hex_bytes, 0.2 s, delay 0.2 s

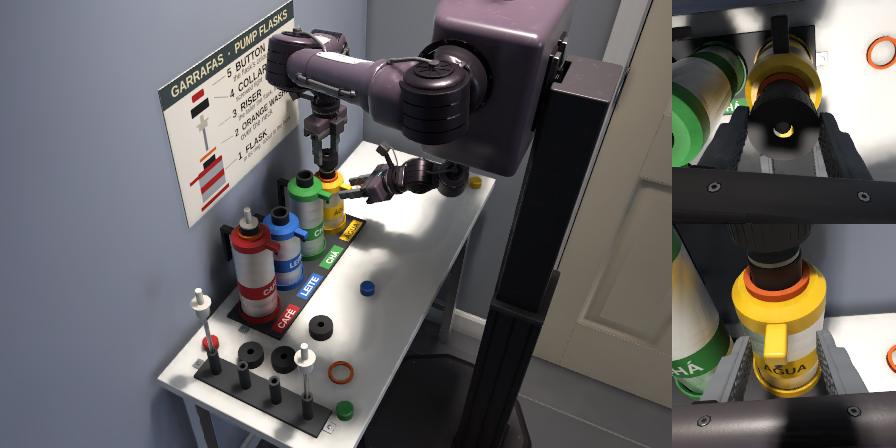R 33 962 1203, -78 48 39, 45 0 89, 50. L -25 876 1231, 0 100 0, 63 0 78, 54. Base. Camera 1111, 0 67 74, 100 0 0

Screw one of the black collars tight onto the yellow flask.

8008078007DD80A7F9E837F87F987E8067F58149A3800800800
